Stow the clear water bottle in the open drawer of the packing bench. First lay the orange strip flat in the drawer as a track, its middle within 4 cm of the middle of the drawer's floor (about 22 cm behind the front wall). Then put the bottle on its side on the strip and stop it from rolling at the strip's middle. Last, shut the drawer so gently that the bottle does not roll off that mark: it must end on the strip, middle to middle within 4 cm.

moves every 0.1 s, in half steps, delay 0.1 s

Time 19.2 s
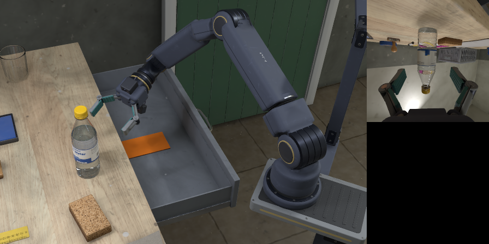C542 R455735501442532425579502439096e532664513

R495496495
hold
R500500500
hold
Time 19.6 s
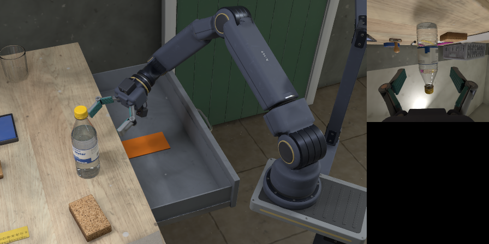C542 R454734500440531426578500437096e532663512

R500502498
R495502493
R487506484
R475512472
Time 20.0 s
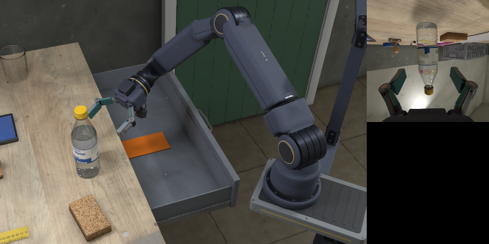C542 R453735498440531426578500437096e531664512

R467516461
R464518456
R466518457
R471514464
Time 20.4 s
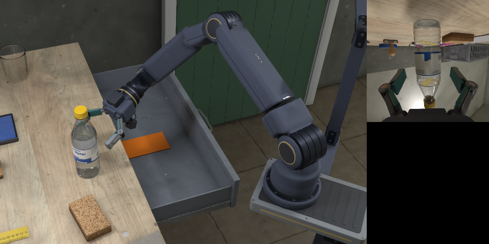C542 R445739488441531426578500438096e525666510

R477512476
R485508484
R492504491
R497502496
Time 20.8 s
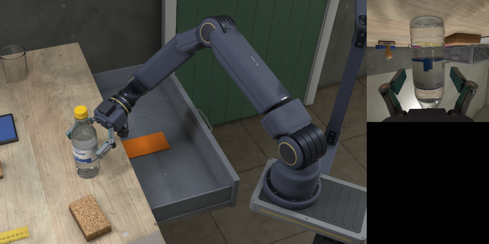C542 R442741485440531426578500437096e523668509

R500500498
hold
R500500500500500500460
R500500502500500500460
R500500500500500500460
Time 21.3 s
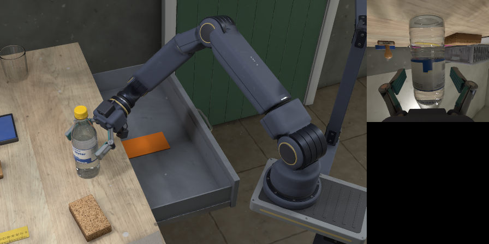C542 R442741485440531426578500437096e523668509

hold
R500500500500500500460
hold
hold
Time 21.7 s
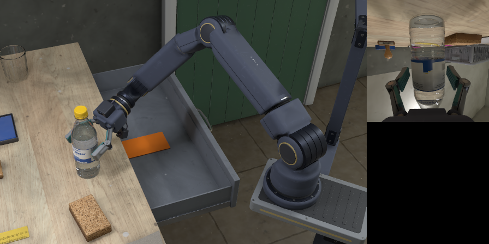C542 R442741485440531426578500437070e523668509

hold
hold
hold
hold
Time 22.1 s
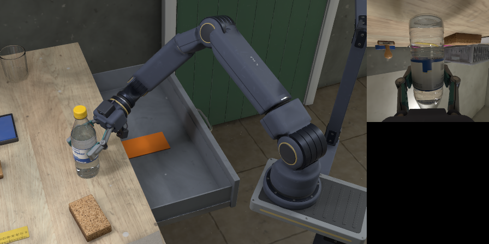C542 R442741485440531426578500437060e523668509

hold
R500498500500500500490
R500494500
R500486500
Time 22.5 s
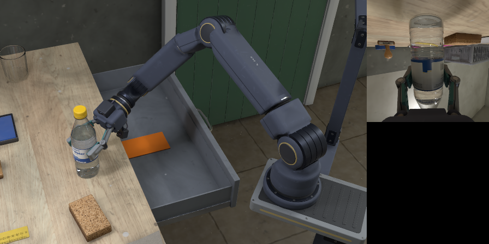C542 R442740485440531426578500437060e523668509

R500472500
R500464500
R500468500
R500480500
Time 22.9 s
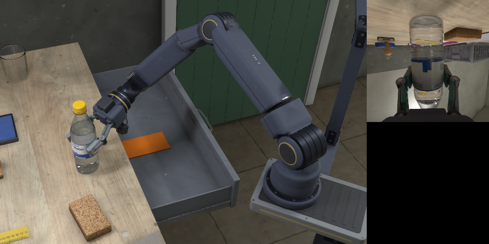C542 R442734485440531426578500437060e524663507

R500488500
hold
hold
hold
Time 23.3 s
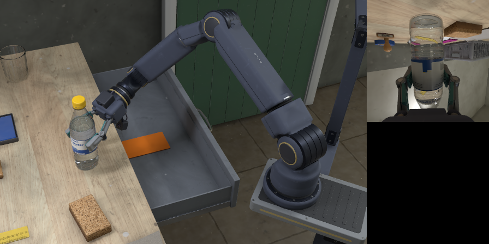C542 R442733485440531426578500437060e525663507

R505500505505496505500
R510500512512492508500
R517500525521484515500
R523500537528476521500
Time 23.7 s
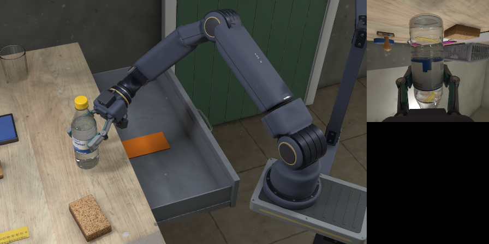C542 R443733487442533425581508441060e525663508

R528500546535472528500
R533500549540468531500
R533500551542466531500
R533502549542466531500
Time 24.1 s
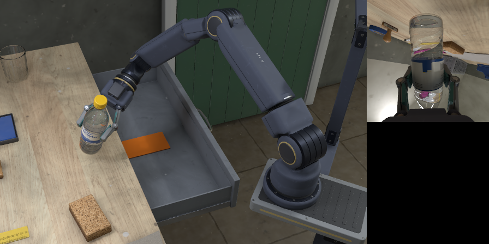C542 R451733498453545424586543472060e528663509

R533502551542468531500
R533500551542468531500
R533500551542466531500
R534502553542466531500
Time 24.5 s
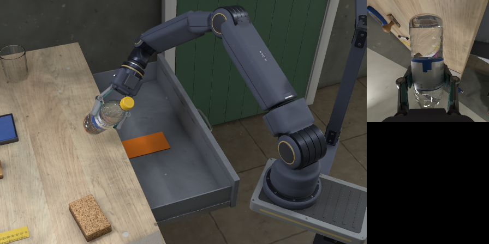C542 R457734508458556429577564506060e531661511

R531502551542466531500
R531504551542468531500
R529510550542468531500
R527516550544468531500
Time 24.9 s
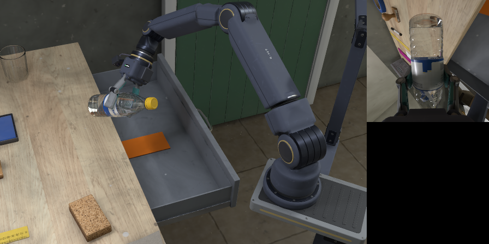C542 R464735520461568439554571545060e536659512

R525524550544466531500
R523532551544466531500
R521536549542468531500
R521534547542468531500
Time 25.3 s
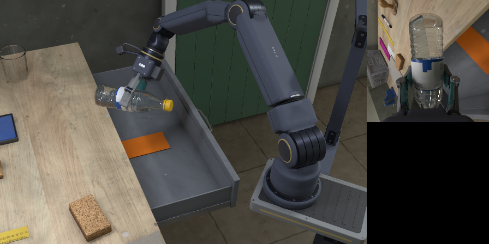C542 R470742531457577452521560577060e542660515

R523534549544468531500
R523536549544468531500
R521536549542468531500
R521534547542468529500e532522521
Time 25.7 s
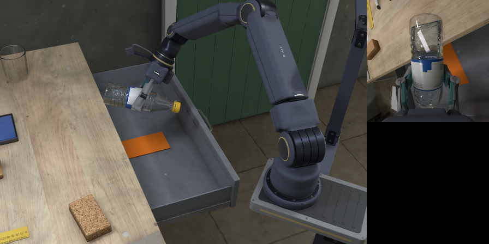C542 R474750541449579466488532594060e550663520

R520542541538472522500e510520512
R518552533532476510500e494522509
R514564522526484495500e477524506
R510576512520492484500e462526503
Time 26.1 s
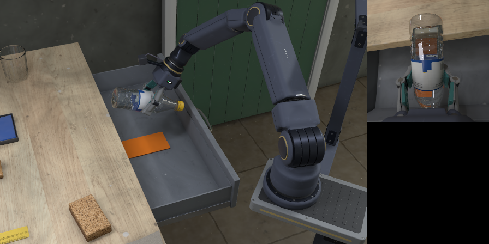C542 R479763550446581477465503594060e550669523

R505582505516496477500
R500584502514498473500
R491580497512500474500
R482574493508502476500
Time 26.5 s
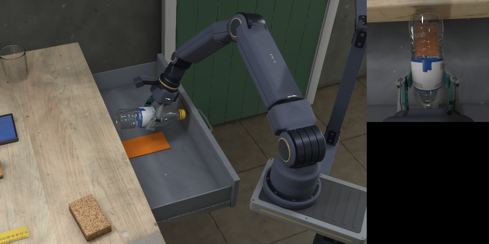C542 R479780551460590484463500593060e536677521

R471560487507502482500
R461544485506500487500
R454526482
R452510480
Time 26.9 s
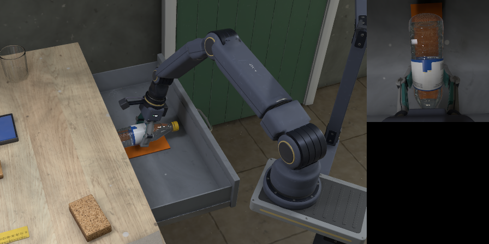C542 R470793547473595489464501593060e524686517

R461504485
R472504489
R485508495
R494510499500500502500
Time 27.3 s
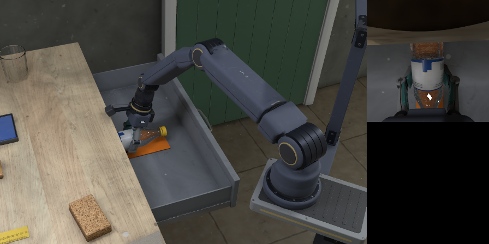C542 R464795545472595489464500593060e519689514

R500508500
R500504500
hold
hold
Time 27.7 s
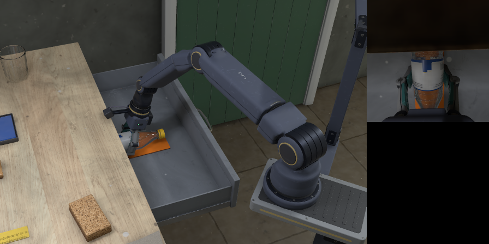C542 R464796545472595489464500593060e519690514

R500498500
hold
hold
hold
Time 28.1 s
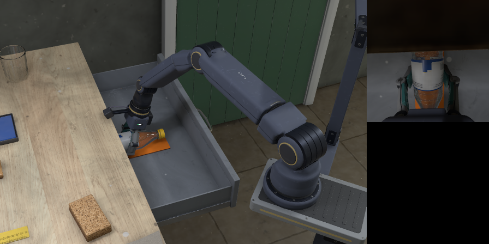C542 R464796545472595489464500593060e519690514

R500500500500500500528
hold
hold
hold
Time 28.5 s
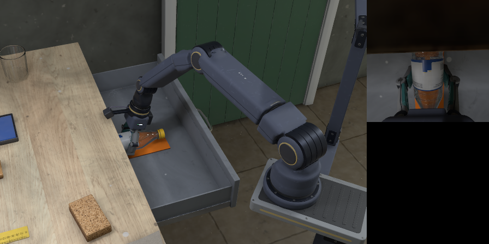C542 R464796545472595489464500593060e519690514

hold
hold
hold
hold
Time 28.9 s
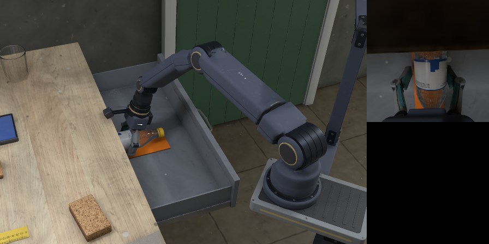C542 R464796545472595489464500593086e519690514

hold
hold
hold
hold
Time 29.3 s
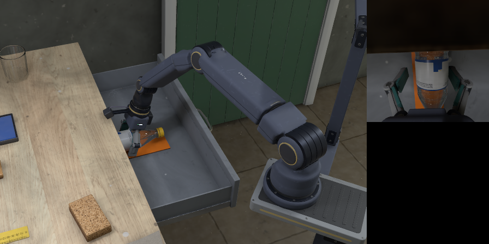C542 R464796545472595489464500593088e519690514

R502492502
R505482503
R511464504
R518448507500500500460
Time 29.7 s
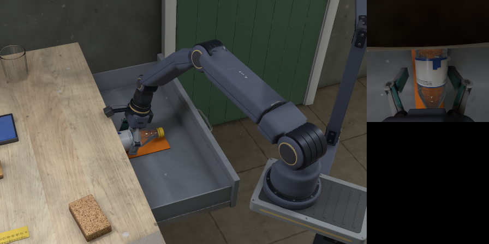C542 R465792545472595489464500593088e521686515

R531436513500500500460
R546430516498500500460
R561432524
R572438528498500500460
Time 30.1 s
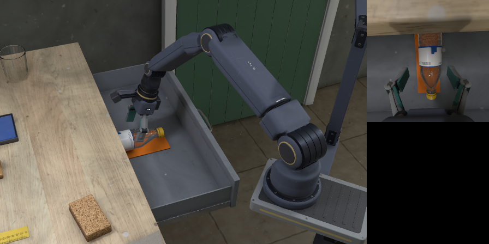C542 R474777549471595489464500593075e529672515

R581446530500500500460
R587454533500500500460
R589464535500498498460
R592474536500498498460
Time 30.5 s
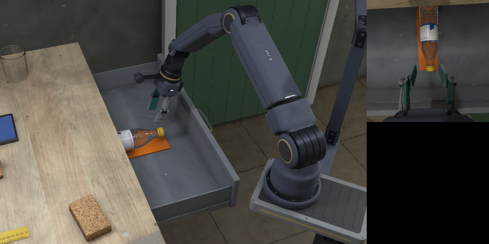C542 R493766556471595489464499593039e542663517

R596486536498500500461
R598494539
R598500537e534500508
R596504538500500498500e513504506
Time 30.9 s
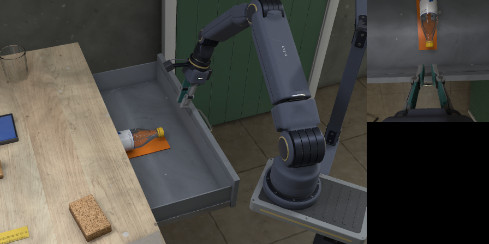C542 R512764564471595489464500593007e554661519

R588512535e508512509
R579522531e502522512
R559536524e495532515
R542552517e491542518
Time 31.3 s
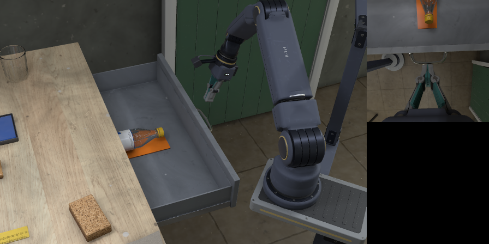C542 R531768571471595488464500593000e555666522

R526568510e487550521
R513576504e494554521
R504570501e499550518
R502556502
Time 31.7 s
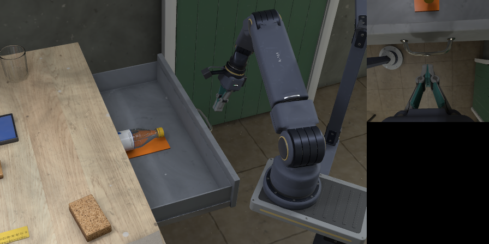C542 R536784573471595488464501593000e553677527

R500540502
R500524500
R500510500
hold
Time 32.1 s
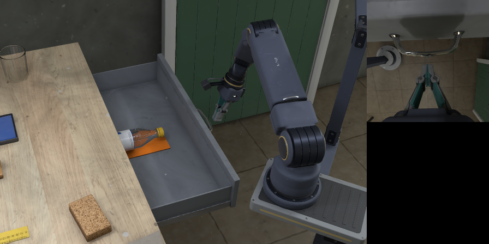C542 R536790573471595488464501593000e554682528

hold
R498500498
R496500499
R489500496
R483500495
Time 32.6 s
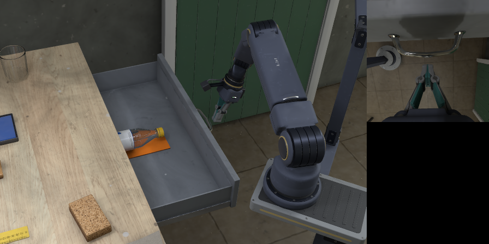C542 R535790573472595488464501593000e553682528

R476500492500500502500
R469500487
R463500484499500504500
R456500483497500507500
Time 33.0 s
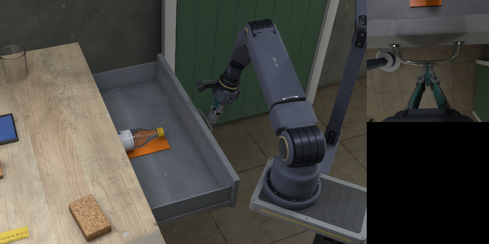C542 R529791570470595489464500593000e551681527

R443500478496500511500
R441500476494500511500
R439500476494500513500
R437500475494498513500
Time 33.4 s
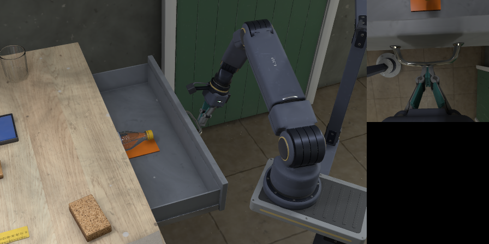C542 R518791566463592486464500593000e549681527

R437500477494498513500
R437500475495500515500
R437500477495500515500
R437500477494500513500
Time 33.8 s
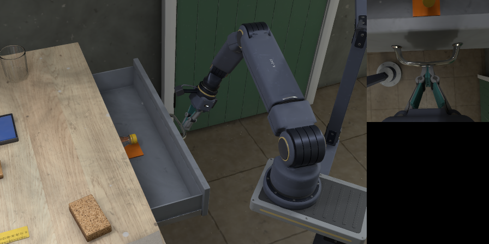C542 R507791561455588483464500593000e547684527

R437500477494500513500e481512497
R437500477495500515500
R437498477495500515500
R439498476494500513500
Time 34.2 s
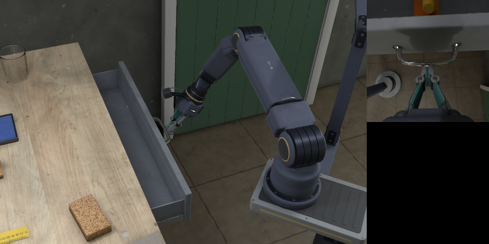C542 R494792557447582479464500593000e545687527

R439498476496500513500
R439498476496500513500
R437498477494500513500
R437498477495500515500
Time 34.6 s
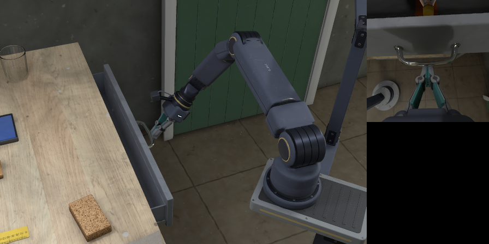C542 R481792552440576477464500593000e542691527

R439498478495500515500
R441498478494500513500
R446496479496500513500
R448496481496500513500
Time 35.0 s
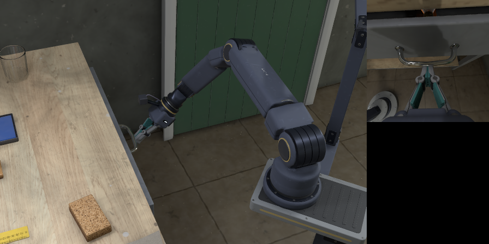C542 R467792546432568474464500593000e539696526

R454496484496500511500
R461496487495500509500
R470496489497500507500
R474496490499500504500
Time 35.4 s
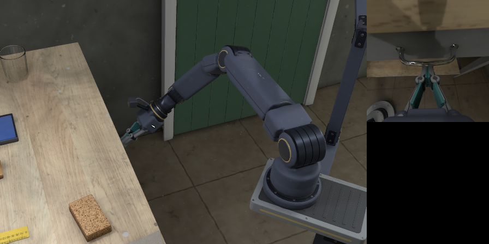C542 R460792543428563472464500593000e537701525

R476496492
R481496493
R485496497500500502500
R491498497
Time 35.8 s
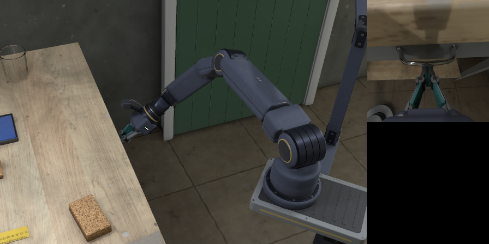C542 R455792542427562472464500593000e534701524

R495502497
hold
hold
R500500500
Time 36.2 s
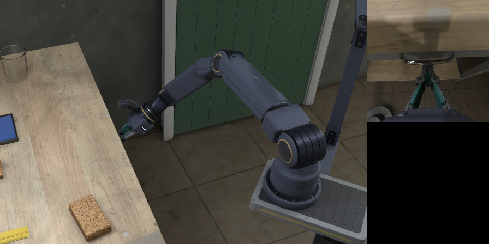C542 R454792541427562472464500593000e534702524

hold
hold
R505500503
R511500504500500500540
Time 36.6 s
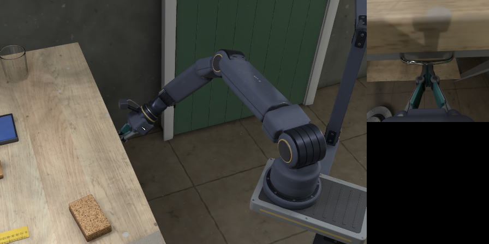C542 R454792541427562472464500593000e534702524

R524498508500500500540
R535496512500500500540
R546494518500500500540
R555492523500500500540
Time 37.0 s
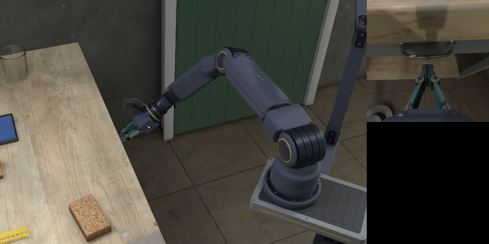C542 R461791544427562472464500593008e539699526

R561492524498500500540e532484510
R561490524498498500540
R554490521500498500540
R546492518500500500540
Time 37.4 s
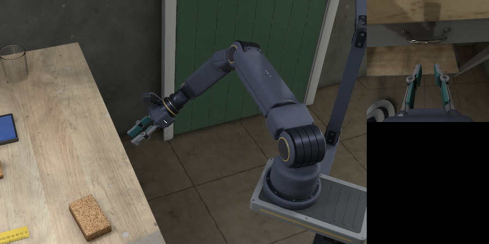C542 R473789549427562471464500593038e546696529

R533496512500500500540
R519498507500500500540
R511500502500500500536
R504500501
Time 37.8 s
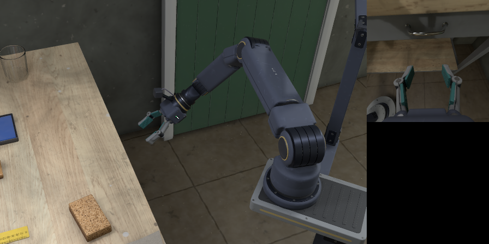C542 R479788551426562472464500593074e550695529

hold
hold
R498500500
hold
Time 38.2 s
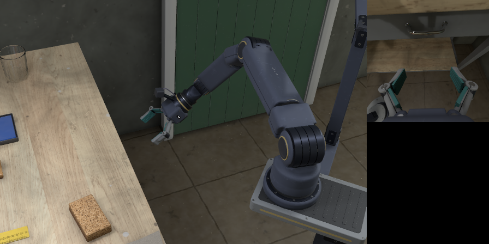C542 R480788551426562471464500593096e550695529

hold
hold
hold
hold
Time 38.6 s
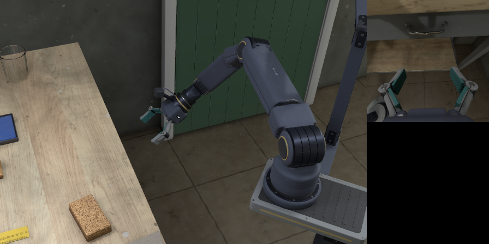C542 R479788551427562471464500593096e550695529

hold
hold
hold
hold
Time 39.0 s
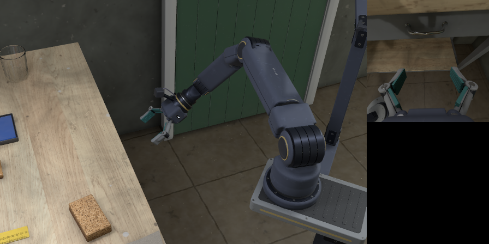C542 R479788551426562471464500593096e550695529

done
